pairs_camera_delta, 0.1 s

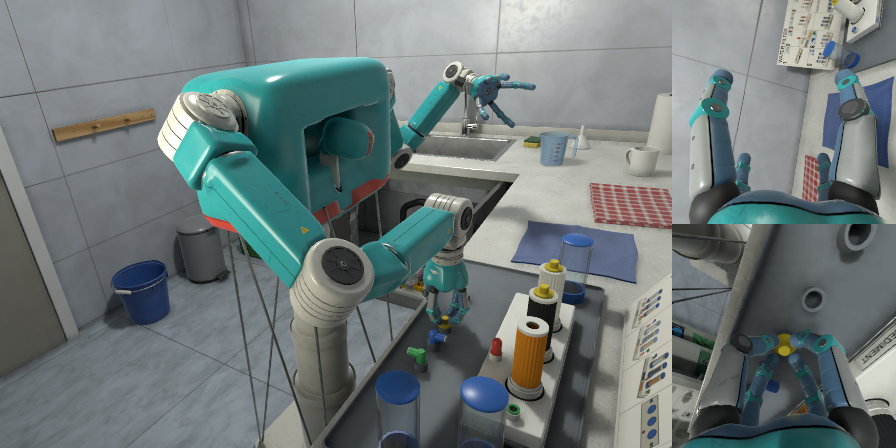R 212 177 860, 8 91 41, 66 26 -70, 20, tips 0 -16 123, 17 0 123, 0 17 124, -17 0 123. L 448 -317 1143, 41 55 -73, -84 54 -6, 126, tips 0 73 123, 73 0 123, 0 -73 123, -73 0 123. Base. Camera 566, -7 -91 -40

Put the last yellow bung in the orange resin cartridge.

R: position x=+1 y=+3 z=+1 rotation rx=+0.0 ry=+0.0 rz=-0.1 grip=-9 thumb thumb_x=+0 thumb_y=+5 thumb_z=+0 index index_x=-6 index_y=+0 index_z=+0 middle middle_x=+0 middle_y=-6 middle_z=+0 ring ring_x=+5 ring_y=+0 ring_z=+0 | L: position x=+0 y=+0 z=+0 | base forward=+0 left=+0 turn_left=+0.0
